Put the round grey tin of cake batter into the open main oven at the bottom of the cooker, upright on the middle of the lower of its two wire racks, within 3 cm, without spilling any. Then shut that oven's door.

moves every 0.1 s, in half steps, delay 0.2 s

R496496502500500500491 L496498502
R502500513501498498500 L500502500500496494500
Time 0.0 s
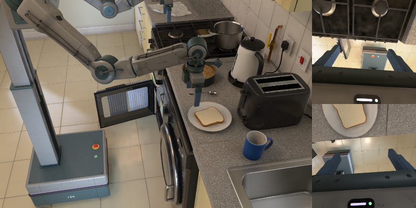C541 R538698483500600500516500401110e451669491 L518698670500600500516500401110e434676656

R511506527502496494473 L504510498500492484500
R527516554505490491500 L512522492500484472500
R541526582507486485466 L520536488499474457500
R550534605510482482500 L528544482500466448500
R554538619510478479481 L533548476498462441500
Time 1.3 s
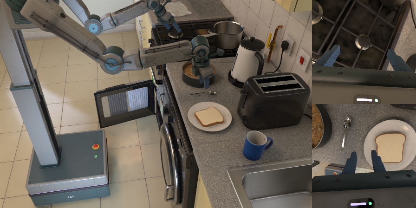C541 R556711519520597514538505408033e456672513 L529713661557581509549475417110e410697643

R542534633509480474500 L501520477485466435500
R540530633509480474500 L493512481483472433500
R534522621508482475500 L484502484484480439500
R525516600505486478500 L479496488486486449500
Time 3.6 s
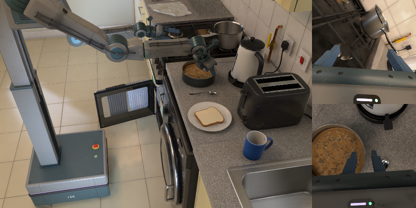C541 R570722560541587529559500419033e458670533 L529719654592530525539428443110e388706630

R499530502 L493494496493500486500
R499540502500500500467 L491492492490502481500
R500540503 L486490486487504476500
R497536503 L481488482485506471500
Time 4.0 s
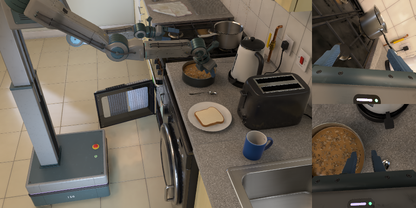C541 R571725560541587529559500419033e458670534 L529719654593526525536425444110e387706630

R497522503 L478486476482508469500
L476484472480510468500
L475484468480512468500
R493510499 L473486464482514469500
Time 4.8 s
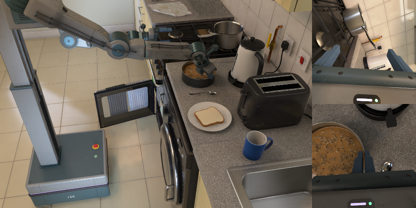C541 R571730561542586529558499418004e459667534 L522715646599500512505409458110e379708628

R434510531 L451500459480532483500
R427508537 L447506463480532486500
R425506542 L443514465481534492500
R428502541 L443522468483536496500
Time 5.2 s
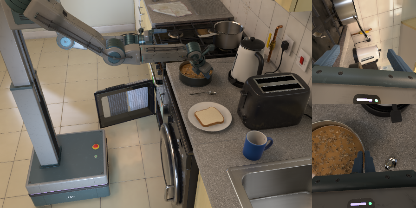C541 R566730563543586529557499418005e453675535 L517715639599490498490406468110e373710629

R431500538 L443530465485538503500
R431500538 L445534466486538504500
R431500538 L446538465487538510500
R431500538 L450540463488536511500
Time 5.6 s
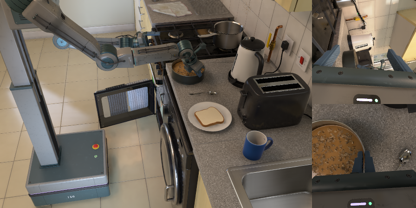C541 R557731568542586528558499418004e445684537 L509719634597487481483404480110e367711632

R431498538 L454542461488536514500
R431498538 L457544458489534517500
R432498537 L465544455487534518500
R433496535 L470544451487532518500
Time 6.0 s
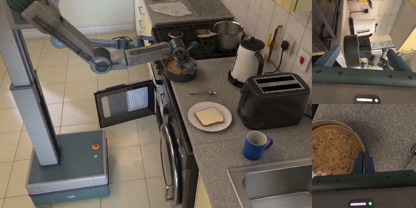C541 R547732573541586529558500419003e436690540 L501726628592491463486402489110e362712636

R435496534 L479538451490528518500
R440496531 L485532453491524516500
R447498529 L490524460494520513500
R457498524 L493516468494516510500
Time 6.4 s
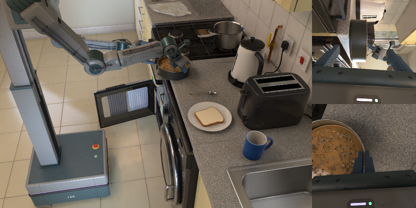C541 R539732578541586529558500419003e428695544 L498732621587496450493400496110e362712637

L496508481
R480500512500498503500
hold
hold
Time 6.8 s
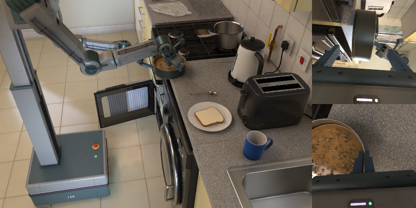C541 R533731581542586529558499419003e422698547 L497735616582500442499400500110e365712636

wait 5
L498498499
hold
hold
hold
L511496491500500500495
L524496478500500500486
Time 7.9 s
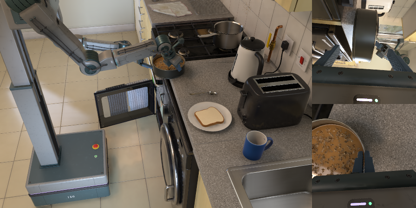C541 R532731582541587529558500419003e422698548 L497736615581500442500400500110e365712636

L542496465
L553498456500500500476
L558498453
L557498454500500500493
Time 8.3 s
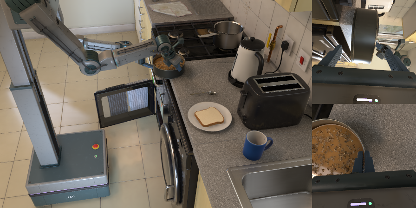C541 R532731582541587529558500419003e422698548 L500735613581500442500400500096e368711634

L552498460
L544498467
L531498476
L516496487
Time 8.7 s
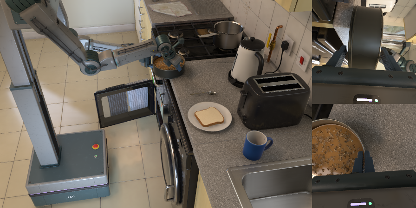C541 R532732582541587529558500419003e422698548 L509736606581499442500400501079e377709630

hold
L498496499500500500460
L497496500500500500460
L497496500500500500460
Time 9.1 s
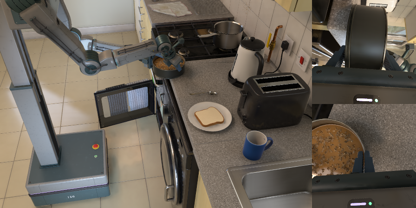C541 R532732582541587529558500419003e422698548 L513736603581500442500400500079e382708629

hold
L499498502500500500460
L500494500501500498490
L500494500501500498490
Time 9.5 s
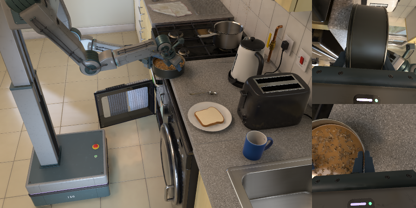C541 R532732582540587529558500419003e422698548 L513736603581500442500400500058e381708629

L500494500501500498490
hold
hold
hold
hold
R496498499501498498525
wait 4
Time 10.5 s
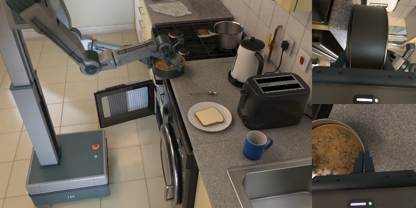C541 R532732582541587529558500419003e422698548 L513736603581500442500400500058e382708629

R498496499500500500500
R499486502 L497488500
R500468500 L497478500
R497442500 L494468500
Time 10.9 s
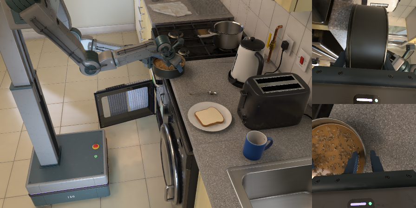C541 R532732582541587529559500419028e422698548 L513736603581500441501400500058e382708629

R493418499 L489460504500498497500
R477410493 L477460509
R457418489501500498500 L461464522495496493500
R429440482 L442472537495492493500
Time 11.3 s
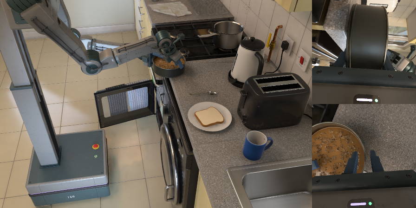C541 R532726582540587529559500419028e423698548 L513734603581502442502400498058e380708628

R401462474503498497500 L425478555497490495500
R382482469504498495500 L409484567498488496500
R369498466 L397486575498486496500
R364510466504500495500 L392488581498486496500
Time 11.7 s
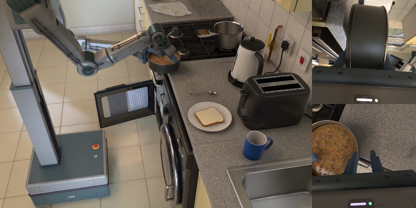C541 R522715579541586530559500419028e418700549 L504731609584501445501400499058e372710629

R364520466504500495500 L391492586498484496500
R365528467504500495500 L394498588498484496500
R368530467 L398506589498484496500
R381528470503500497500 L401514592498484496500
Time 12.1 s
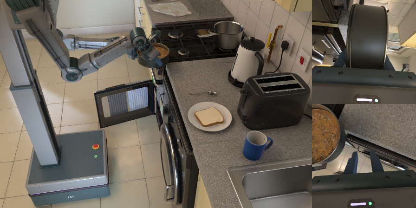C541 R502717574543584532559500419028e399707547 L488730622588501452501400499058e354712634

R401520474 L407522594498482496500
R429512482 L410530597498482496500
R458506488 L416536599498480496500
L424538593500482497500
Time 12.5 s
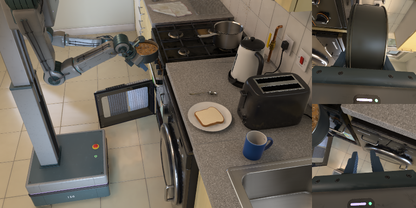C541 R485721569545583533559501419028e378710544 L474733636592501460501400500058e338711643

L433536585500484497500
R497498497 L445528569500486497500
L456520552500490497500
L469512534500492497500
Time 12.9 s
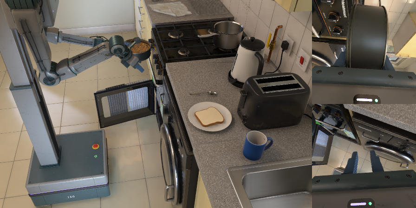C541 R481722569545583533559501419028e373711543 L462740650595501469501400500058e327708652

L482504519
hold
hold
hold
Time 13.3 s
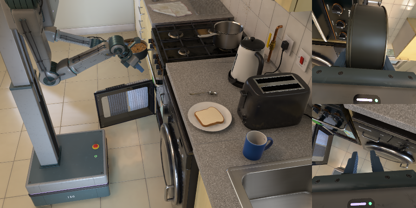C541 R481722569545583533559501419028e373711543 L458743656596501473501400500058e323706656

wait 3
L497490497
R497498495 L497490495
hold
L497490495
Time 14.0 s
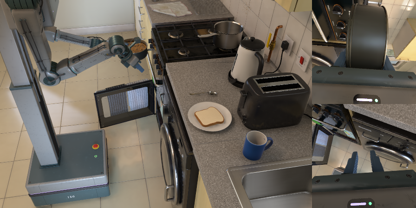C541 R481722569545583533559501419028e373711543 L458743656596501474501400500058e323706657

L498490496498500493500
hold
hold
hold
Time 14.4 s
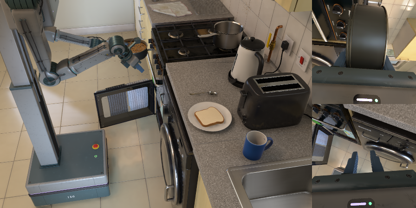C541 R481722568545583533559501419028e373711543 L458743656596501474501400500058e322706656

hold
R497502497 L497494497
R497508497e497510503 L497502497e500512500
R497518497e497522503 L497512497e499522502
R497530497e500534503 L498524496e499536502
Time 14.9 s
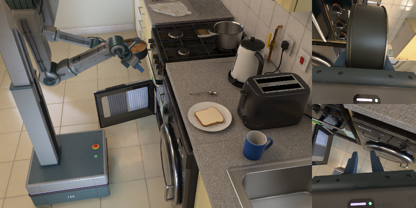C541 R481722568545583533559501419028e373711543 L458743656596500474500400500058e323706656

R498540499e500546503 L498536496e499546502
R498550499e499552502 L498546496e502554501
R497560497e497556500 L497556497e503558500
R497568497e494558498 L498560499500500494500e506560500
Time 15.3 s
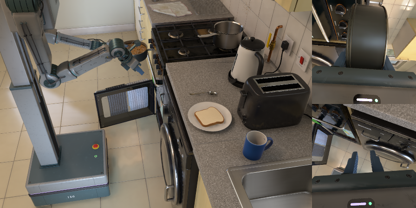C541 R481727568545583533559500419028e373715543 L458747656596500474500400500058e323710656

R497564497e496558499 L498558499e504560501
R497560497e497558500 L500552497e502560501
R497558497e497558500 L498552496e502560501
R497554497e499558502 L498548496e500558500
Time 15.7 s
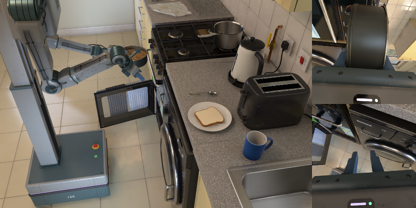C541 R481737568545583533559500419028e372724543 L458757656596500474500400500058e323719656

R497556497e499558502 L497550497e500558500
R497552497e502558501 L498546499e499558502
R497556497e500558500 L498550499e499558502
R497554497e500558500 L500548497e499558502
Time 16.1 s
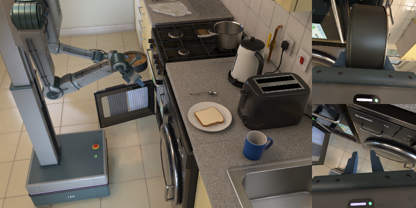C541 R481745568545583533559500419028e372733543 L458765656596500473500400500058e323728656

R498556499e499558502 L498552496e502558501
R498556499e499558502 L498550496e500558500
R498554499e499558502 L498550496e499558502
R497552497e500558500 L498548499e499558502
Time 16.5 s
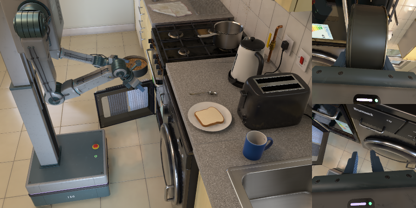C541 R481755568545583533559500419028e372741543 L458775656596500474500400500058e323737656

R497554497e500558500 L498550499e499558502
R497554497e500558500 L498548499e499558502
R497554497e500558500 L498548499e499558502
R498556499e500558500 L500548497e499558502
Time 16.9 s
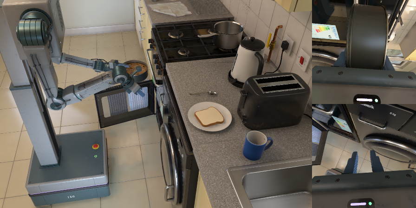C541 R481763568545583533559501419028e372750543 L458784656596500474500400500058e323746656

R498556499e500558500 L500550497e500558500
R498556499e500558500 L498548496e499558502
R497554497e500558500 L500548497e499558502
R497556497e500558500 L498550499e499558502
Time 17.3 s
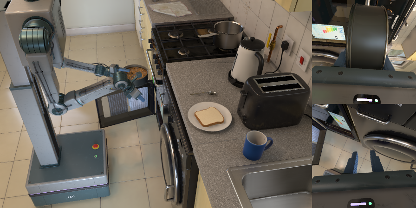C541 R481771568545583533559501419028e372759543 L458792656596500474500400500058e323755656

R497554497e500558500 L498550499e499558502
R498556499e500558500 L498550499e499558502
R498554499e500558500 L500548497e499558502
R500554497e500558500 L500548497e499558502
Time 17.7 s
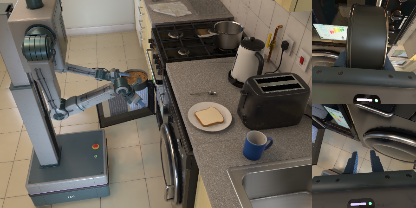C541 R481781568545583533559501419028e372768543 L458802656596500474500400500058e323764656

R498554499e500558500 L498548496e499558502
R497554497e500558500 L497548497e499558502
R497550497e500558503 L497544497e496558502
R497542497e505556504 L498536499e495554503
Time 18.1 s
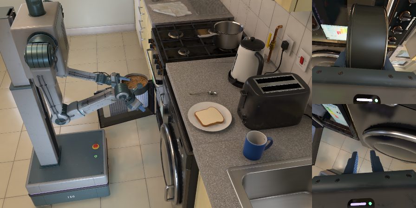C541 R481789568545583533559501419028e372777543 L458809656596500473500400500058e323773656

R498530499e505544504 L498526499e495544503
R498520499e503530503 L500514497e499530502
hold
hold
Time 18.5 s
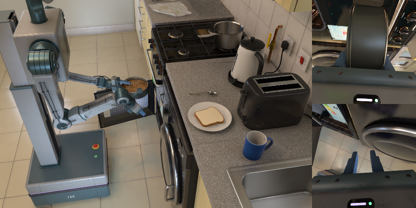C541 R481797568545583533559501419028e373786543 L458818656596500474500400500058e323781656

hold
L498494499
hold
hold
hold
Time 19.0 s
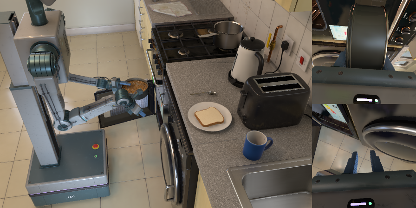C541 R481799568545583533559501419028e373788543 L458819656596500474500400500058e323783656

hold
R498502499 L500498497
R498512499e499514502 L500506497e500514500
R498522499e499526502 L500518497e499526502
R497534497e499540502 L498528499e499540502
R498544499e499548502 L498538499e499548502
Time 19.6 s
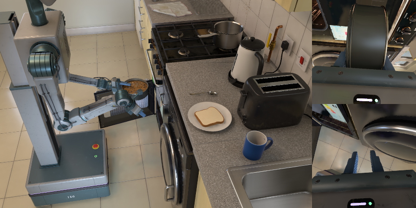C541 R481800568545583533559501419028e373788543 L458820656596500474500400500058e323783656

R498554499e497554500 L498548499e502554501
R498564499e496558499 L498558499e503558500
R498568499e494560498 L500562497e506560500
R497564497e497560497 L500558497e503560500
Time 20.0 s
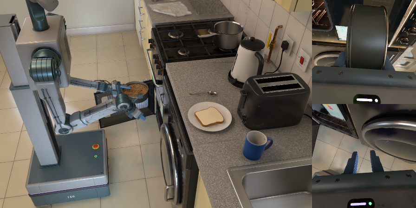C541 R481806568545583533559500419028e373794543 L458826656596500474500400500058e323790656

R497562497e497560497 L500556497e503560500
R498558499e498560499 L500552497e500560500
R498558499e500560500 L498552499e500560500
R498554499e500560500 L498548499e499560502
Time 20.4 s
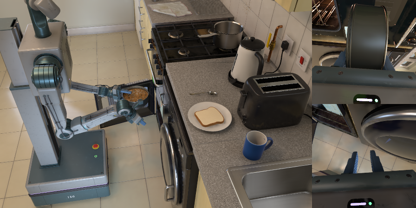C541 R481817568545583533559501419028e372803543 L458837656596500473500400500058e323799656

R498556499e500560500 L498550499e499560502
R498556499e499560502 L498552499e499560502
R498556499e499560502 L500552497e499560502
R498558499e499560502 L500552497e502560501
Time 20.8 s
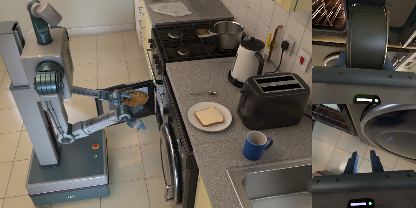C541 R481827568545583533559501419028e372813543 L457847656596500474500400500058e323808656

R500556497e500560500 L501550498e500560500
R500556497e500560500 L501548498e499558502
R500556497e500560500 L498550499e499558502
R498556499e499558502 L498550499e499558502
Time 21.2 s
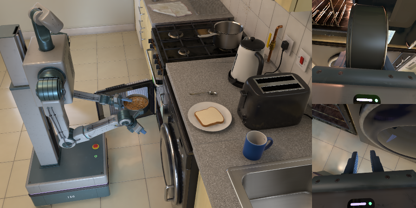C541 R481836568545583533559500419028e372822543 L457856656596500473500400500058e323817656

R498554499e499558502 L498548499e499558502
R498556499e499558502 L498550499e499558502
R498556499e499558502 L501550498e500558500
R498554499e499558502 L500550497e500558500
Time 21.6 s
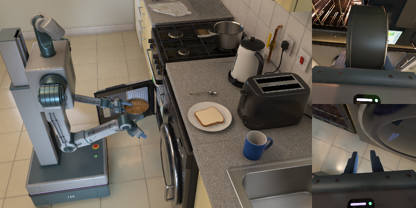C541 R481844568545583533559500419028e372831543 L457864656596500474500400500058e323826656

R498554499e499558502 L501550498e500558500
R498554499e499558502 L500548497e499558502
R498556499e499558502 L498550499e499558502
R498554499e499558502 L498548499e499558502
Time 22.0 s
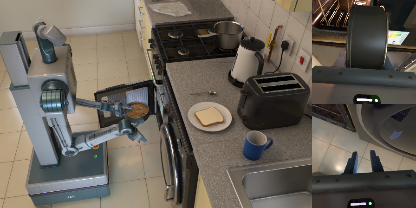C541 R481854568545583533559500419028e372840543 L457874656596500474500400500058e323835656

R498554499e499558502 L498548499e499558502
R498554499e499558502 L500548500e499558502
R498556499e499558502 L501550498e500558500
R500556500e499558502 L501550498e502558501
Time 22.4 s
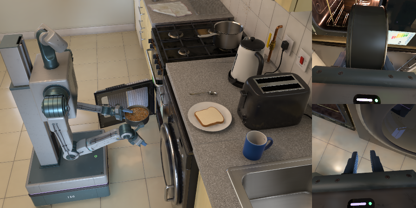C541 R481862568545583533559500419028e372849543 L457882656596500474500400500058e323844656

R500552500e502558501 L501548498e499558502
R498544499e503558503 L498540499e495556503
R498534499e503550503 L498530499e495548503
R498524499e503536503 L498518499e496534502
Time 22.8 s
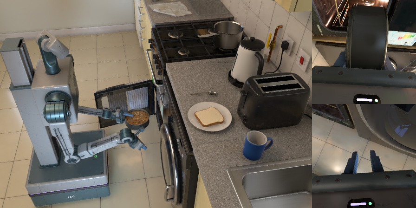C541 R481872568545583533559501419028e372857543 L458892656596500474500400500058e324853656

hold
hold
hold
hold
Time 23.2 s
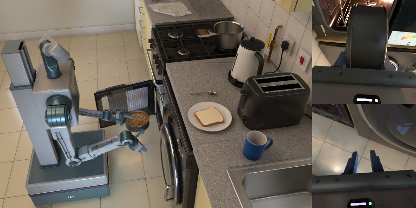C541 R481875568545583533559501419028e373864543 L457896656596500473500400500058e323859656

L509498505498498496500
L520504514498494496500
L535512530498490496500
L550520543501484496500
L567528557501480496500
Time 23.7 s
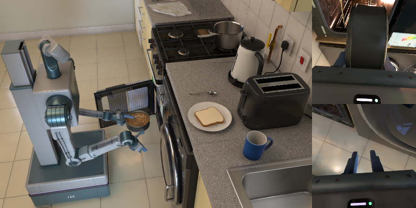C541 R481876568545583533559501419028e373864543 L458897656597500474500400500058e324860656

L579536567501474496500
L588536569500474497500
L591534566498474496500
L591524556498478496500
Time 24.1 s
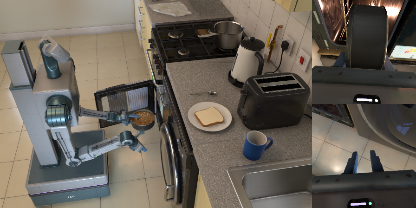C541 R481876568545583533559501419028e373864543 L467902664599500484500400500058e333862657

L592516546498480496500
L593508539500482497500
L594504535501482496500
L595500533501482496500
